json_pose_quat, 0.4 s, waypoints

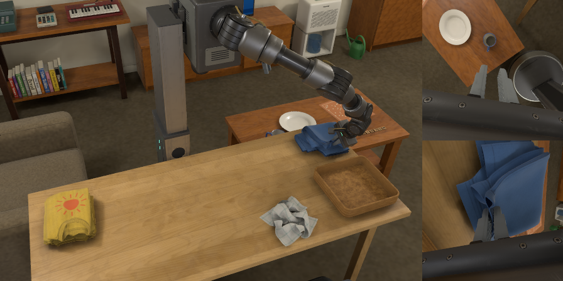R 542 -324 842, -1 52 -85, -1 85 52, 6. L 438 160 962, 24 -9 -97, -75 -64 -13, 20. Base. Camera -472 -1466 2037, 27 72 -64, 94 -35 0
{"right": {"position": [0.542, -0.324, 0.842], "rotation": [0.003, 0.006, -0.963, -0.271], "gripper": 0.006}, "left": {"position": [0.438, 0.160, 0.962], "rotation": [0.012, -0.897, 0.421, -0.130], "gripper": 0.020}, "base": [0.000, 0.000, 0.000]}

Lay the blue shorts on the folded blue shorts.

{"right": {"position": [0.542, -0.326, 0.841], "rotation": [0.003, 0.005, -0.963, -0.268], "gripper": 0.014}}
